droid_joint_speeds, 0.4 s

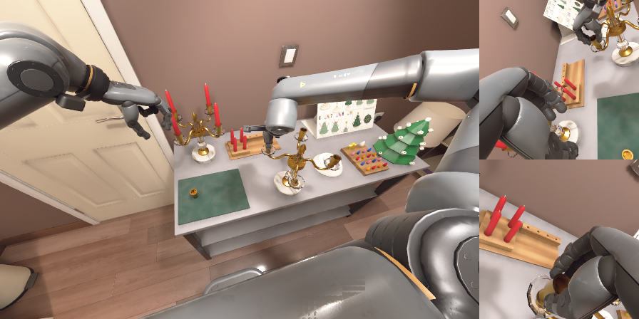R joints 102 84 -107 119 -119 64 -94, 523 -249 251, 0 -6 -100, 93 -38 2, 20, tips 17 28 123, 25 64 124, 6 66 124, -14 43 56. L joints 64 75 -40 125 100 -67 4, 509 102 410, 2 -1 -100, -48 88 -1, 39, tips 17 -19 124, 26 -75 125, 6 -75 125, -13 -40 67. Torso joints 714. Base. Head -16 50. Camera 124 -21 684, 62 -18 -77, -27 -96 0

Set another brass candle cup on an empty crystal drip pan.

[-0.04, -0.02, -0.01, -0.01, -0.04, -0.03, 0.03, 0.94, 0.000, 0.000, 0.000, 0.000, 0.000, 0.000, 0.000, 0.000, 0.000, 0.000, 0.000, 0.000, 0.00, -0.01, 0.00, -0.01, 0.00, 0.00, 0.00, 0.59, 0.000, 0.000, 0.000, 0.000, 0.000, 0.000, 0.000, 0.000, 0.000, 0.000, 0.000, 0.000, 0.000, 0.000, 0.000, 0.000, 0.00, 0.00]
